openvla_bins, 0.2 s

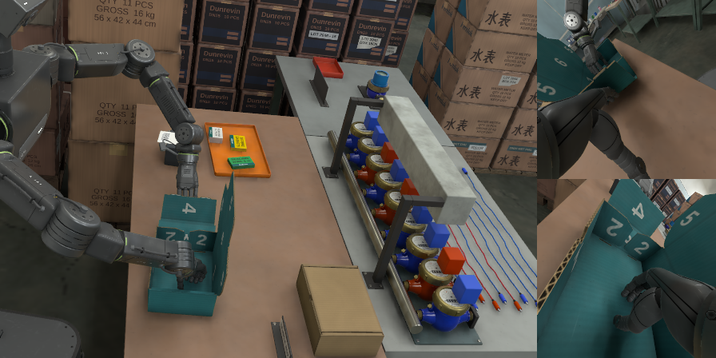R -225 279 1684, -17 81 56, 35 -49 80, 31, tips 11 17 104, 18 61 105, 3 60 105, -10 61 103, -23 63 92. L -269 63 1908, -19 78 60, -13 -62 77, 81, tips 12 31 89, 18 -110 90, 3 -111 91, -11 -111 88, -26 -105 71. Base. Camera 2053, 18 -81 -55

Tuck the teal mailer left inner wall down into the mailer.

128 128 128 128 128 128 86 128 128 128 128 128 128 128 128 128 128 128 128 128 128 128 129 129 126 128 128 128 255 128 128 128 128 128 128 128 128 128 128 128 128 128 128 128 128 128 128
